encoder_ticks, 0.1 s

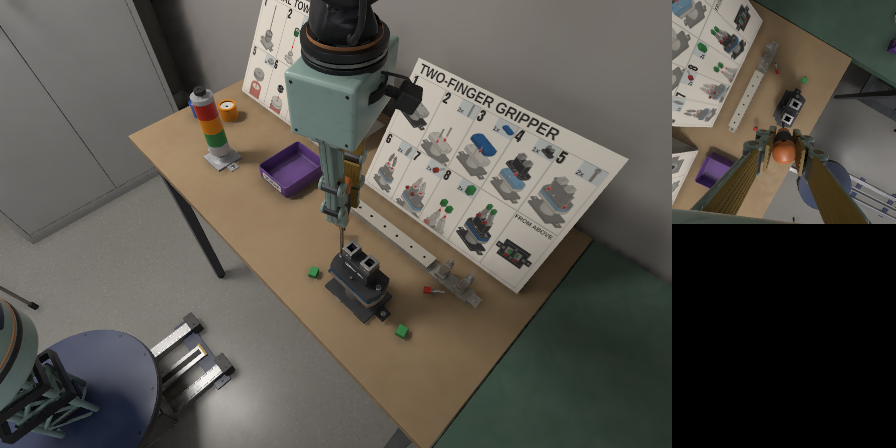R joints 34 37 96 -1 47 36, 688 -456 240, -1 -1 -100, -94 -34 1, 31. Torso joints 152. Base. Camera 428 -722 687, 40 44 -80, 73 -69 -1
2440,2474,3140,2037,2583,2458,31,152,0,0,2048

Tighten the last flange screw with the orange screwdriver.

2442,2475,3139,2040,2584,2699,0,152,0,0,2048
